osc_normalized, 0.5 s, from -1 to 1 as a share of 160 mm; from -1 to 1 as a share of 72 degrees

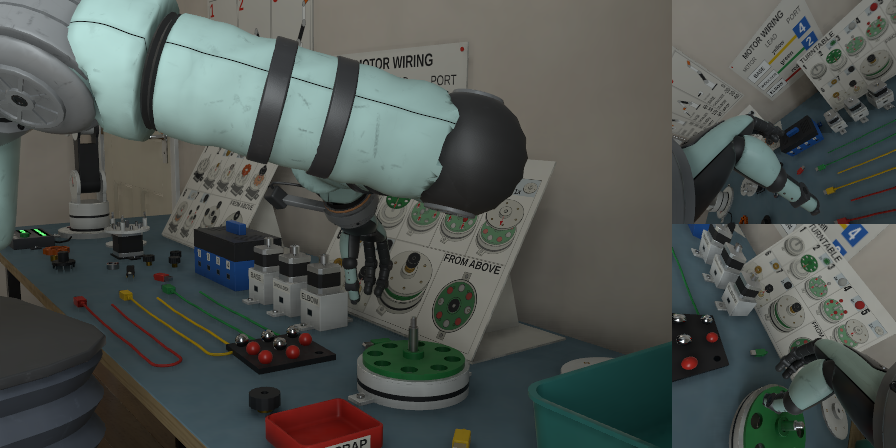R 506 -174 111, 0 0 -100, 99 13 0, 32, tips 12 17 105, 20 62 105, 5 62 106. L 479 292 364, -1 0 -100, -100 0 1, 81, tips 13 10 103, 18 -89 104, 3 -90 105. Base. Camera -202 -724 339, 76 64 -16, 64 -76 0

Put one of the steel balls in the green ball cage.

[-0.054, 0.677, -0.225, 0.001, -0.001, 0.028, 0.21, 0.000, 0.000, 0.000, 0.000, 0.000, 0.000, 0.000, 0.000, 0.000, 0.001, 0.003, -0.001, 0.000, 0.000, 0.000, -1.00, 0.000, 0.000, 0.000, 0.000, 0.000, 0.000, 0.000, 0.000, 0.000, 0.000, 0.000, 0.000]
